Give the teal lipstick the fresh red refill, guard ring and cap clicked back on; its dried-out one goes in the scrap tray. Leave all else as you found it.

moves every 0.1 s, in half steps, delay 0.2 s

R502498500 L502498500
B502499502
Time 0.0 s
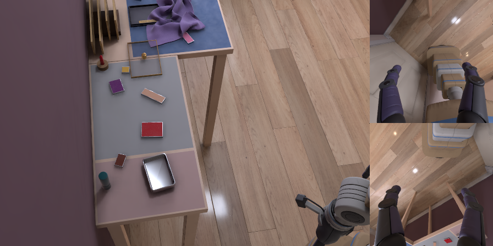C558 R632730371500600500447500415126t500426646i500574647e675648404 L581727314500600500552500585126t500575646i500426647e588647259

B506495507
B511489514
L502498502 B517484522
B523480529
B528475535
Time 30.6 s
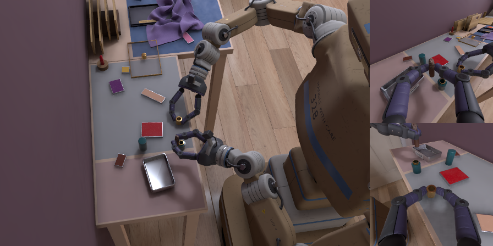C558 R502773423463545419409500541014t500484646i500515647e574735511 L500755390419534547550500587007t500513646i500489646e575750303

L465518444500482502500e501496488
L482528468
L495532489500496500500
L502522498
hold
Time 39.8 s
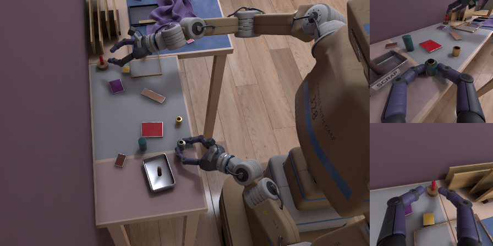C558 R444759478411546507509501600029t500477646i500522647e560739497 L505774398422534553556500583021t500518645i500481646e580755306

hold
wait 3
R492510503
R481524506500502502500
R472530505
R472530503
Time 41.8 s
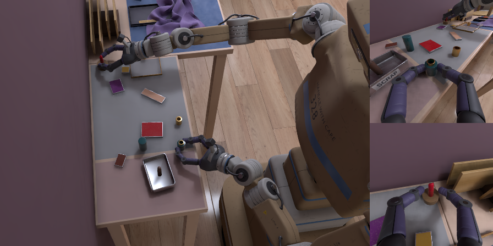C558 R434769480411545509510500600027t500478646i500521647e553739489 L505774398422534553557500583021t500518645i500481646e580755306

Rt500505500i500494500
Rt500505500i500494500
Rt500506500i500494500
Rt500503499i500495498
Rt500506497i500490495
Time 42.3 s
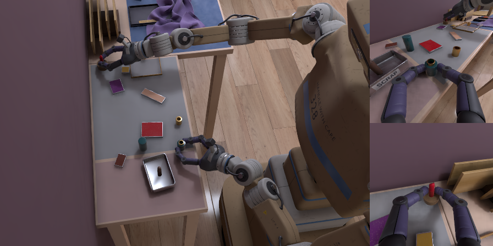C558 R434769480411545509510500600010t500487646i500513647e553739489 L505774398422534553557500583021t500518645i500481646e580755306

Rt500509495i500484492
R504482500t500510495
R504456500t500511496
R507438493500496500500e496480517
R516432482502492500500t500510496e498480520
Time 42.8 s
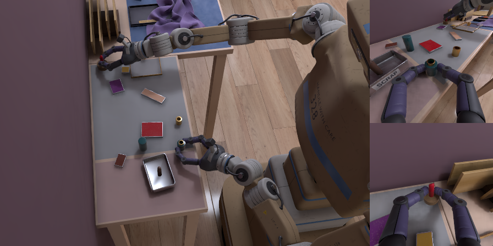C558 R434768480411545508510500600007t500488646i500511646e553739489 L505774398423534553557500582021t500518645i500481646e580755306

R534444464500484500500e511490525
R554470443500474500500
R568488429500466500500
R575496419500462500500
R575498419500462500500
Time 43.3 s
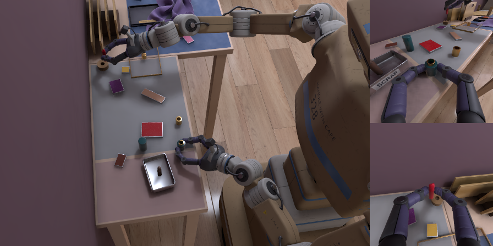C558 R441756473411545499499500600007t500488646i500511646e556736496 L505774398423534553557500582021t500518645i500481646e580755306

R576498414500460498500e525500523
R576498414500460498500e521496522
R577500416500460500500e518498516
R576500414498460500500e515502510
R574498415498460498500
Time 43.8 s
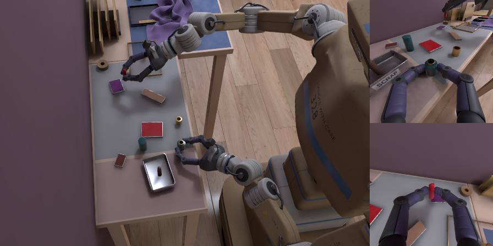C558 R460755451416545470466499594007t500488646i500511646e564738502 L505774398422534553557500582021t500518645i500481646e580755306

R576498414500460498500
R576498414500460500500
R576498414500460500500
R576498412500460500500
R574498413500460500500
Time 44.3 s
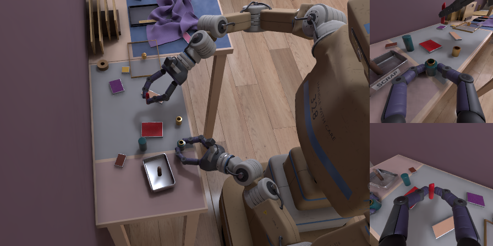C558 R480755429431545443436499577007t500488646i500511646e567739504 L505774398422534553557500582021t500518645i500481646e580755306

R572498415500460498500
R567498423500464498500
R560502432500468500500
R543512453498478500500
R521524475498488500500
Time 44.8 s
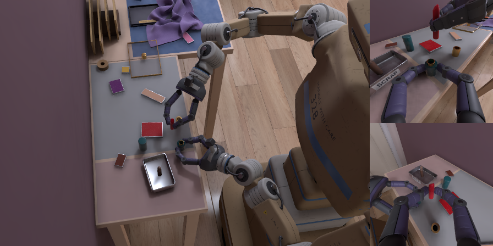C558 R499756406455546424414500551007t500488646i500511646e564741499 L505774398422534553557500583021t500518645i500481646e580755306

R509524491500496500500
hold
R502502500
hold
hold
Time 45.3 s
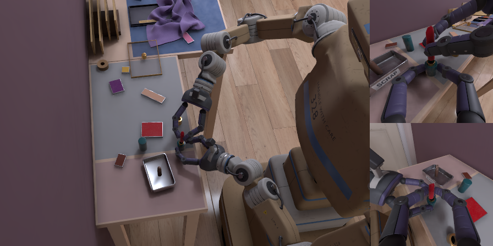C558 R505760400463545419409500541007t500488646i500511646e564744496 L505774398422534553556500583021t500518645i500481646e580755306

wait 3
R502498498
R502502498
R502504496
R502504498
R502504498
R502506500
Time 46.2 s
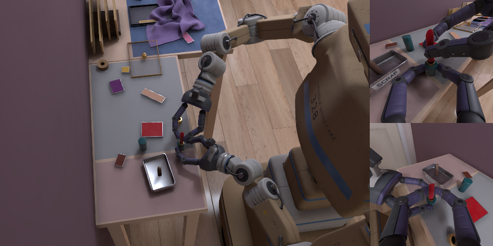C558 R505761399463545419409500541007t500488646i500511646e564744496 L505774398422534553557500583021t500518645i500481646e580755306

R502506498
R502508498
R502508498
R502508500
R502506500
